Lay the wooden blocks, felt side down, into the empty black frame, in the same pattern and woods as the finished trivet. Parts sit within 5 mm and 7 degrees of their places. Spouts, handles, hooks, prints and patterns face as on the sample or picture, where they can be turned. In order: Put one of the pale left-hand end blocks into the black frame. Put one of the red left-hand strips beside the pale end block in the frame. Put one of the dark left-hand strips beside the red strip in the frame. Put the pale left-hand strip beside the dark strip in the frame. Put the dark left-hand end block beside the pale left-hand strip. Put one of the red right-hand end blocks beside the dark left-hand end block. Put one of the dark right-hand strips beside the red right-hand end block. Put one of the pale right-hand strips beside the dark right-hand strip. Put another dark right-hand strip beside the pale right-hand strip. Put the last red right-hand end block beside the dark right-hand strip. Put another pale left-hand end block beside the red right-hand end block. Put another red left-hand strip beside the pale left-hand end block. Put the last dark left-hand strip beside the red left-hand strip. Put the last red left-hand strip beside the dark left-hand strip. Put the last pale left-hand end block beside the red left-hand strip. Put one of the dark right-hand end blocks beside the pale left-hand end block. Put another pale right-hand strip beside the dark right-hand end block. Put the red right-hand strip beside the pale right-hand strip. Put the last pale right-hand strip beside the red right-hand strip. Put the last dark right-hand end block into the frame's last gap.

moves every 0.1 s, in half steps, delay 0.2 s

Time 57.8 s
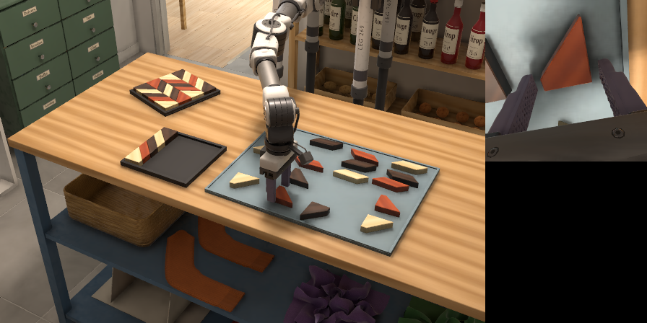C534 R518747574501600500448500414063e514682664

hold
hold
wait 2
R500488500
R499474502
R495460506500504500500
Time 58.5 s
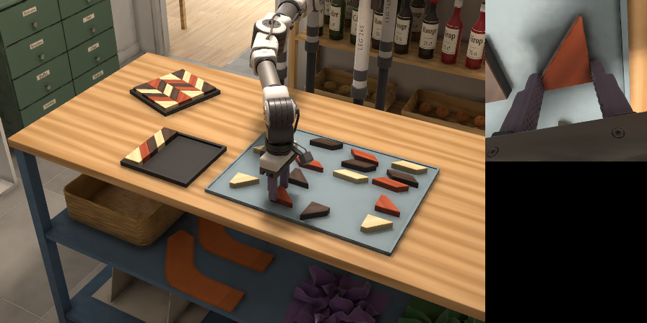C534 R518747574501600500448500414048e514682664

R484454515500510500500
R462460537499524502500
R441468558497540501500
R420484577497552501500
R412494586497558501500
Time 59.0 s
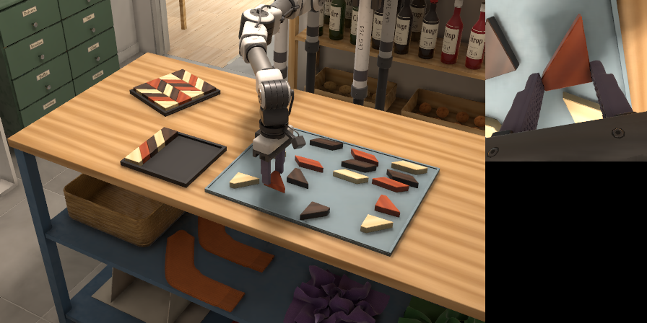C534 R512737580499600499438499422048e506676668

R406502592499562502500
R406500592501562503500
R406500592500562504500
R406500592500562504500
R406502592501562503500
